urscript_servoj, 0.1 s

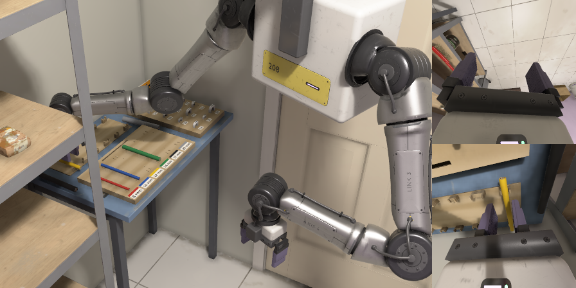R joints 15 30 28 57 18 -86 32, 395 -642 859, -1 0 -100, 94 34 -1, 30. L joints 18 33 -64 124 30 -100 71, 275 110 933, 0 0 -100, 0 100 0, 94. Torso joints 525. Base. Camera 1010 741 1903, -55 -61 -57, -75 66 2
servoj([0.2577, 0.5268, 0.4898, 0.9978, 0.3111, -1.5047, 0.5624]) # right
rq_move(174) # right
servoj([0.3096, 0.5698, -1.1186, 2.1718, 0.5313, -1.7531, 1.2390]) # left
rq_move(0) # left
set_torso([0.525])
set_base([0.000, 0.000, 0.0000])

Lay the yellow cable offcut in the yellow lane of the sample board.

servoj([0.3372, 0.5598, 0.4641, 0.8387, 0.3014, -1.4238, 0.5250]) # right
servoj([0.3087, 0.5715, -1.1185, 2.1730, 0.5323, -1.7538, 1.2393]) # left
set_base([0.000, 0.000, 0.0003])
